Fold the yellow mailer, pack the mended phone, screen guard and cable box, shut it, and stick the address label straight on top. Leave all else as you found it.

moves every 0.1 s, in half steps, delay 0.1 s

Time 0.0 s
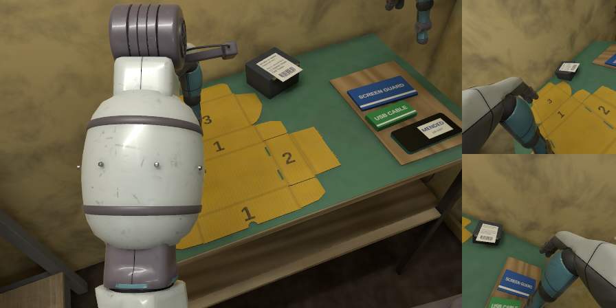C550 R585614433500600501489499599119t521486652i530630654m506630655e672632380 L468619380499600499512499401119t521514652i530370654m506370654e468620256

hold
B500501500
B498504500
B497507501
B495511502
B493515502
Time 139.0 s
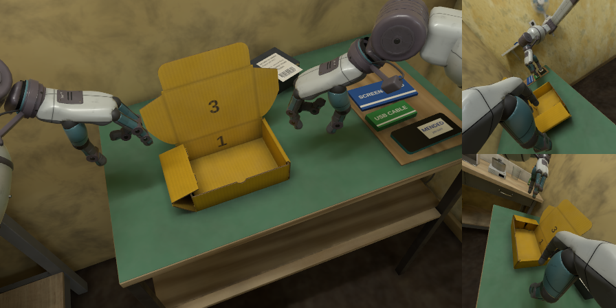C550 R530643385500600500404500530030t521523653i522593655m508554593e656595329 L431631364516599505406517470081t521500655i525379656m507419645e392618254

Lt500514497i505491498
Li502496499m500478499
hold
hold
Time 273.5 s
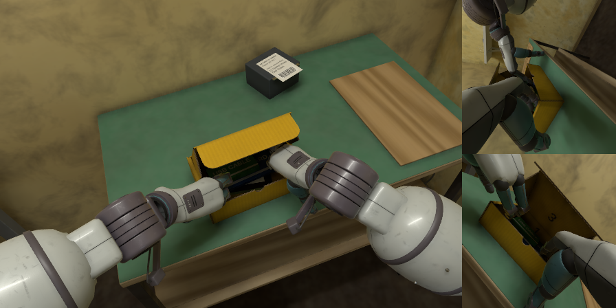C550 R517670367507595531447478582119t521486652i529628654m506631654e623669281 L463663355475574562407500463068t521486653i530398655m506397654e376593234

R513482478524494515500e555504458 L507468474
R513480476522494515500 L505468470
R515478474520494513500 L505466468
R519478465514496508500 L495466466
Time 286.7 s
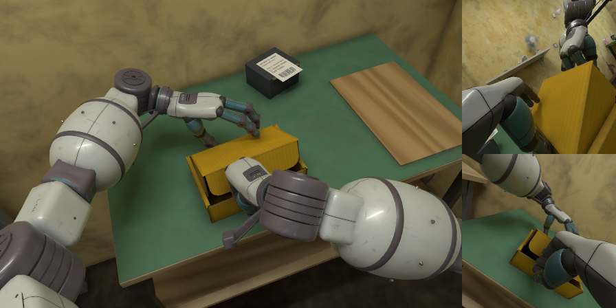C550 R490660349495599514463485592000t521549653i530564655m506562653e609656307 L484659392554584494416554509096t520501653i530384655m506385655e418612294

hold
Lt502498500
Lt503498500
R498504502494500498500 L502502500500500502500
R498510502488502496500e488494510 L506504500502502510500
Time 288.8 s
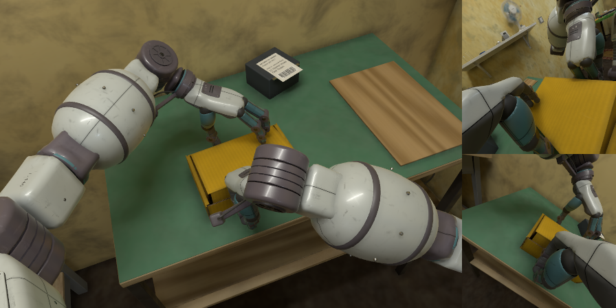C550 R492666342505599487465513593000t521549653i530564655m506563654e602657307 L487659392512599498402513513094t523499654i530385655m506385655e415598298

R515464466 L523486463507498538500t503498500e480452499
R511464470 L522498451503500518500t498502499
R503478484 L509502466500500506500t497503499i501499500
R498492496 Lt496503500i501498500
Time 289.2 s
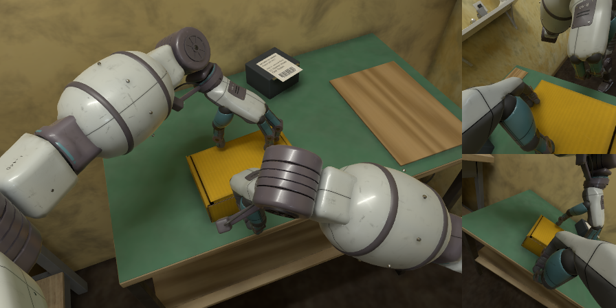C550 R494660337504599487465513593000t521549653i530564655m506563654e602656307 L491657384494600501401494512092t523498653i529387655m506385655e411591297

R500500502 Li501498500
Li501498500
hold
R500498498 L502502498
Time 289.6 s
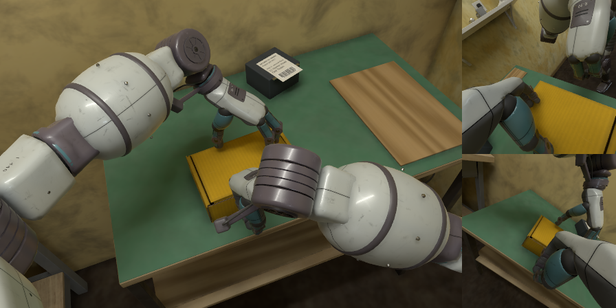C550 R494660337505599487465514593000t521549653i530564655m506563654e602656307 L490657385494600501401494513095t521500654i530385655m506385655e411591297

R504476492500498500500 L509504480500500502500i500498500
R511450484 L519506461502498506500
R511454484 L519508459502498510500
L513510472502500512500
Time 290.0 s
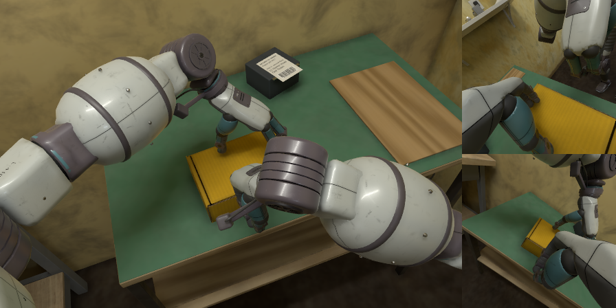C550 R496652334505599487464514592000t521549653i530564655m506563654e601655309 L493657379491600502401491511095t521500654i529384655m505385654e409591295

L504512488
Lm501499500
Ri500498499
hold
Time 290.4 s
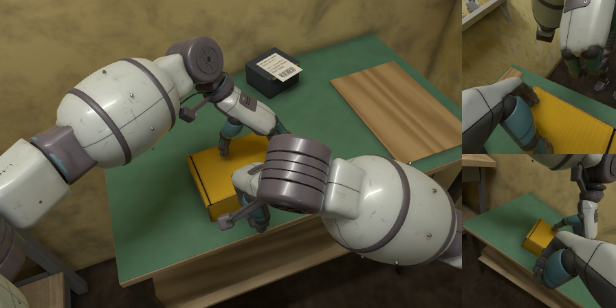C550 R496652334505599487464514592000t521549653i530565655m506563654e600655309 L494657378489599502401489511095t521500654i529385655m506385654e409591295

L500514498500502506500i502498499m500498500
Li503498499
R508494506502500500500t500501499i500498499m500501500 L500510498i502501500m500503500
R527486517506498502500t500496500i500504500m500507501e534490511 L498502498t500496500i501505501m500506501
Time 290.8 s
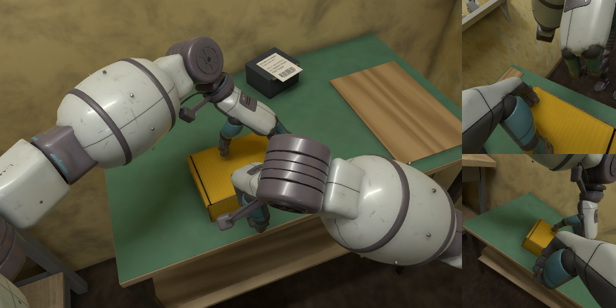C550 R497652334505599487464513592000t521550653i530565655m506563654e601655309 L494657378489599502401489511095t521500654i530385654m506385654e409591295

R549476530510496506500t500489500i500512500m500514501 L498492498t500493500i500509501m500509501e498484506
R573468542514496508500t500487500i500513500m500515500 L498484500t500490499i500512500m500511500
R588460549518496511500i500512500m500511500 L498476502500500504500t500491500i500512500m500511500
R598456553520496513500t500494500 L496474500500498500500t500491500i500510500m500511500
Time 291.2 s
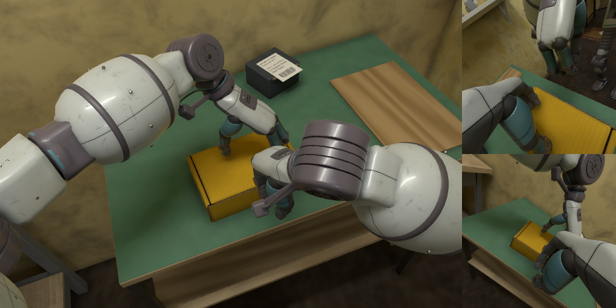C550 R510645343500600497461502592020t521538653i530577654m506578654e617652310 L493654377487599502402487511073t521490653i530396654m506397655e408588295

R600456557520496513500e629468478 L490476500500494498500t500490500i500510500m500511500
R596458565524496513500m500501500e631464470 L482474499500492498500t500491500i500511500m500511500
R583464579527494517500 L478472501500490498500t500491500i500511500m500512500
R561474594533492519500 L476476499500488498500t500490500i500512500m500512500
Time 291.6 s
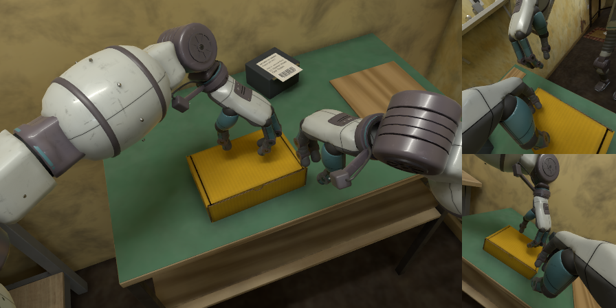C550 R529636357489598514458482589025t521535653i530580654m506581654e643645304 L490649377488599501401488506049t521480654i530409655m506411655e405585293

R540482609537492523500 L476478501500488496500t500490500i500511500m500511500
R522490619541492525500 L470480501500486496500t500489500i500505500m500505500
R514498623543492525500e542506455 L466486501500484494500t500489500i500505500m500503500
R508500624543490525500 L466490501500484494500t500495499i500505499m500503499
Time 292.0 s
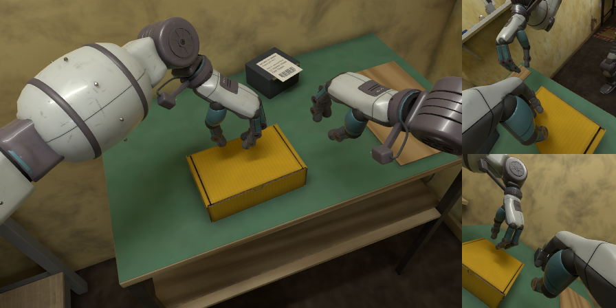C550 R535632382473588539458452577025t521535653i530580654m506581654e656643296 L485644377491600501401491496027t521467654i530419655m506421655e401584288

R508508624541490525500 L464492501500484496500t500500499i500501500m500501500
R504524622539492523500 L466490501500482496500t500499500i500501500
R498544620535494521500 L468490503500482496500t500495499i500502499m500501499
R492560614529496517500 L470492501500486496500t501484496i500510497m500505498e481492477
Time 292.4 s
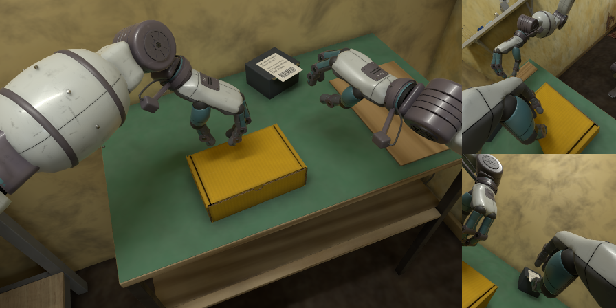C550 R535635408457569558462428558025t521535653i530580654m506581654e654648292 L478642378494600500402494483022t522464653i530422654m506422654e396584283

R488570608524496515500 L472496501500488496500t500499500i500500501m500499500
R489572600522496513500 L474496501500488496500t500500501i500499500m500500501
R489566590520498513500 L474494501500486496500t499506502i500494501m500497501
R489558578516498511500 L476494499500488496500i500498500
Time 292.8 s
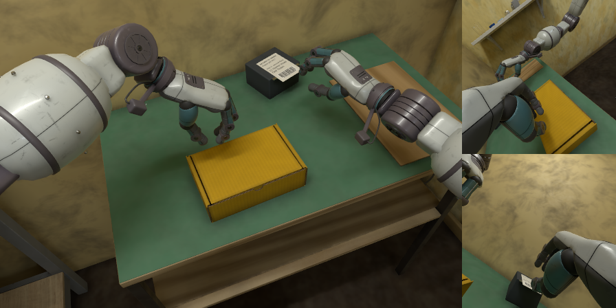C550 R534647429449555566468417545025t521535653i530580654m506581654e642653296 L472641378497600500403497474017t521461653i530423654m506423654e392583278

R490550566514498508500 L478496499502490496500
R492540554512498506500 L480498499500490496500
R493530538508500504500 L482498499500490498500
R495514520 L482496499500492498500
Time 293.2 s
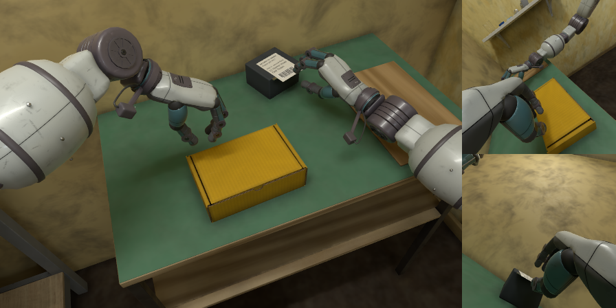C550 R532655441446547570471412537025t521535653i530580654m506581654e632654301 L468640378499600500406499467019t521462653i530422654m506422654e390583274

L486496500500494498500
L492498500500496498500
R500502498 L498500500
hold
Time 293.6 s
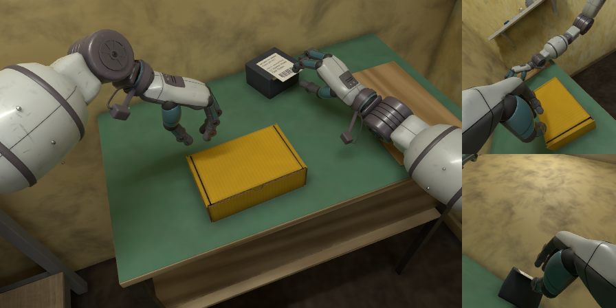C550 R532656442446547570471412537025t521535653i530580654m506581654e631654301 L466640378500600500407500464019t521462653i530422654m506422654e389583273

hold
hold
hold
hold
Re508492506
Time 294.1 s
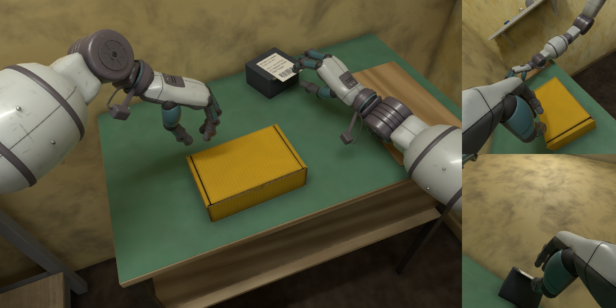C550 R532656442446547570471412537025t521535653i530580654m506581654e631654301 L466640378500600500407500464019t521462653i530422654m506422654e389583273

hold
Re514486510
hold
Re516484511
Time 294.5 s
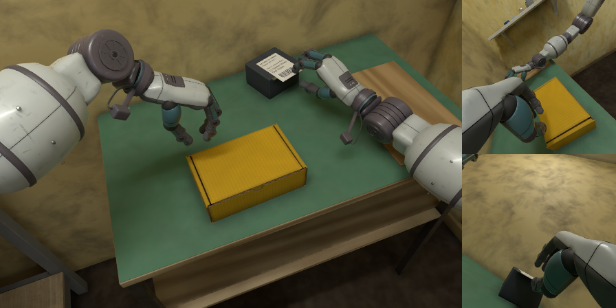C550 R532656442446547570472412537025t521535653i530580654m506581654e634652302 L466640378500600500407500464019t521462653i530422654m506422654e389583273

hold
Re516482513
hold
Re520478515
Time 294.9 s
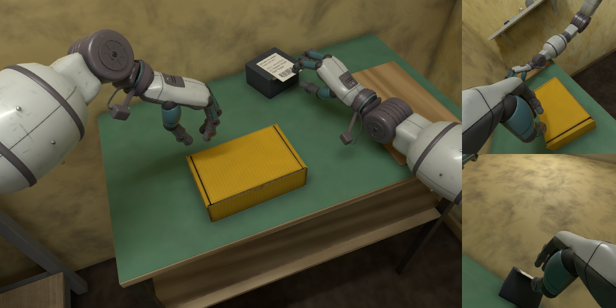C550 R532656442446547570472412537025t521535653i530580654m506581654e636649304 L466640378500600500407500464019t521462653i530422654m506422654e389583273

Re521474519
Re523470521
R500502500e521470521
Re523464523
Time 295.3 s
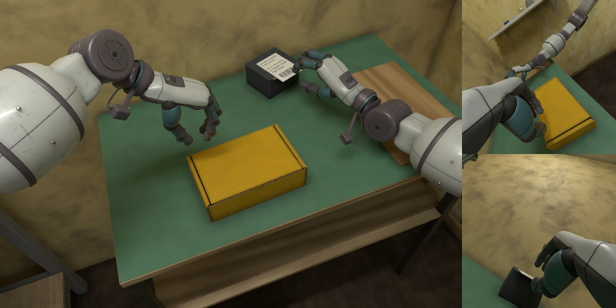C550 R531656442446546570472411537025t521535653i530580654m506581654e640644308 L466640378500600500407500464019t521462653i530422654m506422654e389583273

Re523458525
Re523454529
Re525448531
Re523444533
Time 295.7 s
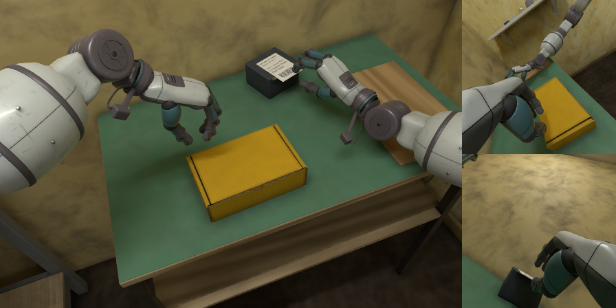C550 R531656442446546570472411537025t521535653i530580654m506581654e645635314 L466640378500600500407500464019t521462653i530422654m506422654e389583273

Re519440535
R500500500e517438537
R502502500498500498500e513448530
Re505470516
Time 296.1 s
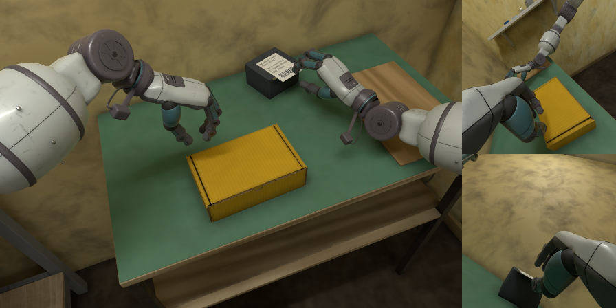C550 R531656442446547570472411537025t521535653i530580654m506581654e648623321 L466640378500600500407500464019t521462653i530422654m506422654e389584273

hold
hold
hold
hold
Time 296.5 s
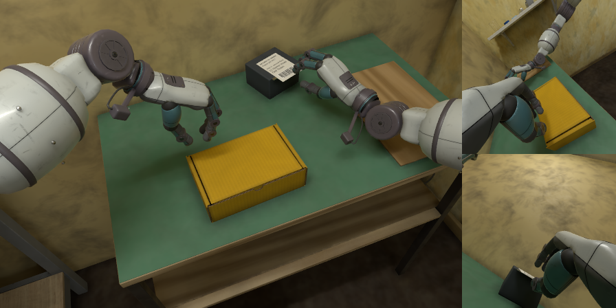C550 R532656442446547570471412537025t521535653i530580654m506581654e649621321 L466640378500600500407500464019t521462653i530422654m506422654e389583273

R489512516
R477524529
R469526537
R471518537500500500500
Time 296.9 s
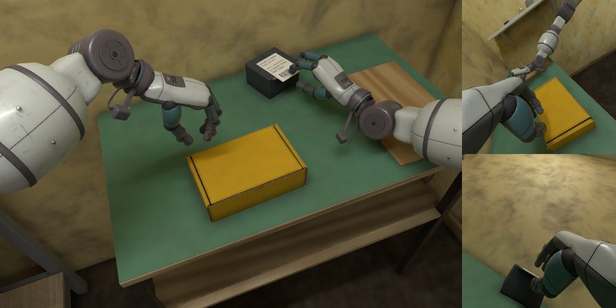C550 R528660446446547570471412537025t521535653i530580654m506581654e642623324 L466640378500600500407500464019t521462653i530422654m506422654e389583273

R477508531
R483502523
R492500512
R498500504
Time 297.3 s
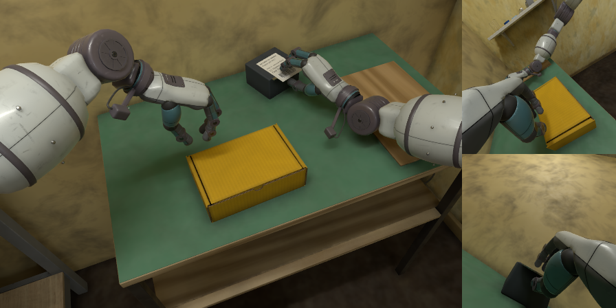C550 R524661452446547570471412537025t521535653i530580654m506581654e635623328 L466640378500600500407500464019t521462653i530422654m506422654e389583273

hold
Rt500501500i500499500m500498500
Rt500504500i500496500m500495500
hold
Rt500504500i500496500m500495500
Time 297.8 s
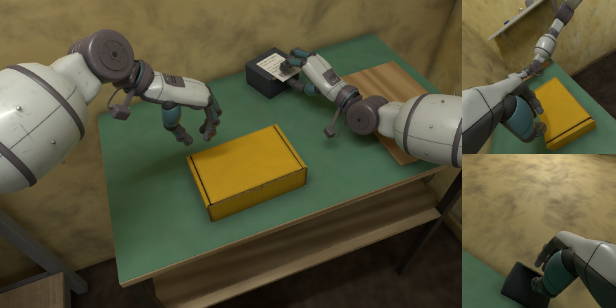C550 R524661452446547570471412537021t521537653i530578654m506578654e635623327 L466640378500600500407500464019t521462653i530422654m506422654e389583273

Rt500503500i500496500m500495500
Rt500503500i500496500m500495500
Rt500503500i500495500m500495500
Rt500503500i500495500m500495500
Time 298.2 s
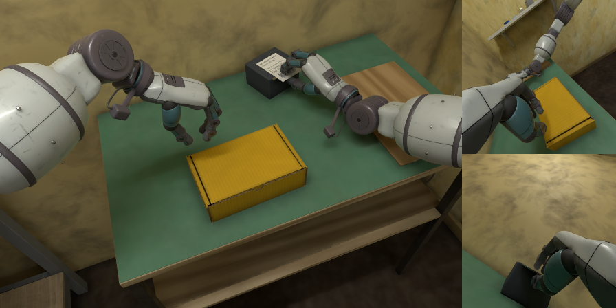C550 R524661452446547570471412537011t522541653i530574654m506572654e635623327 L466640378500600500407500464019t521462653i530422654m506422654e389583273

Rt500503500i500495500m500495500
Rt500504500i500495500m500500499
Ri500495500m500501499
Rt500504501i500499500
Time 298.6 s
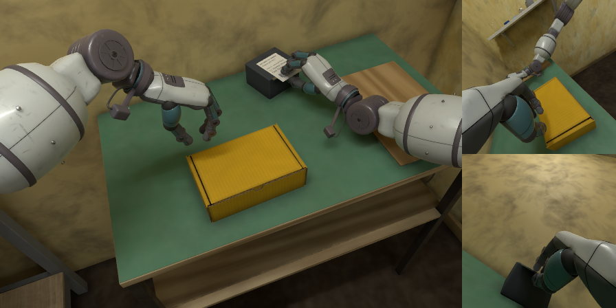C550 R524661452446547570471412537004t522545653i530569655m506569655e635623327 L466640378500600500407500464019t521462653i530422654m506422654e389583273

Rt499500500i500498499m500499500
Rt500503499i500496498m500498500
Rt501506497i499493497m500497499
Rt501508497i499492497m500497499
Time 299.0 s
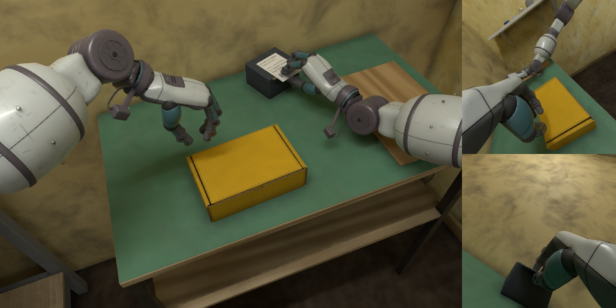C550 R524661452446547570471412537003t522546653i530568655m506569654e635623328 L466640378500600500407500464019t521462653i530422654m506422654e389583273

hold
Ri500492498m500497499
hold
hold
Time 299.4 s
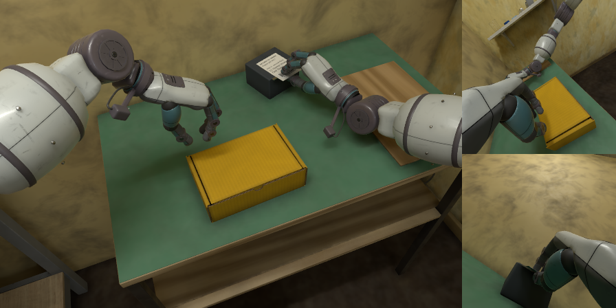C550 R524660452446547570471412537000t522548652i530567655m506569654e635623328 L466640378500600500407500464019t521462653i530422654m506422654e389583273

hold
R492496510
R485488518
R487474518
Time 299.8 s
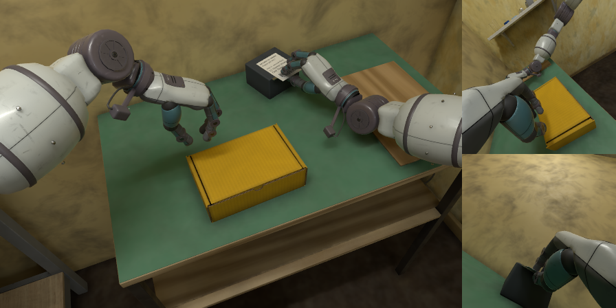C550 R524659452446547570472412537000t522548652i530566655m506567654e634622328 L466640377500600500407500464019t521462653i530422654m506422654e389583273

R494466510e508484506
R504452496i500497499e526482499
R508438486t500510497i500498499
R517428479t501513497m500499500
